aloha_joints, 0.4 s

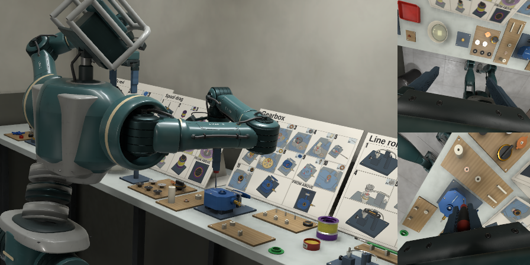R joints 88 26 -79 100 -91 99 110, 442 -70 934, 0 0 -100, 60 80 1, 20. L joints 144 61 -106 113 -54 109 -126, 330 276 1131, 0 0 -100, 0 -100 0, 110. Torso joints 324. Base. Camera -811 -1435 1416, 64 74 -20, 76 -64 5
[2.511, 1.070, -1.855, 1.964, -0.942, 1.904, -2.204, 1.00, 1.529, 0.457, -1.387, 1.738, -1.582, 1.735, 1.919, 0.19, 0.324, 0.000, 0.000, 0.000]

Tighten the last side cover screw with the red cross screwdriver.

[2.512, 1.070, -1.855, 1.964, -0.941, 1.904, -2.203, 1.00, 1.533, 0.454, -1.381, 1.732, -1.576, 1.743, 1.810, 0.00, 0.324, 0.000, 0.000, 0.000]
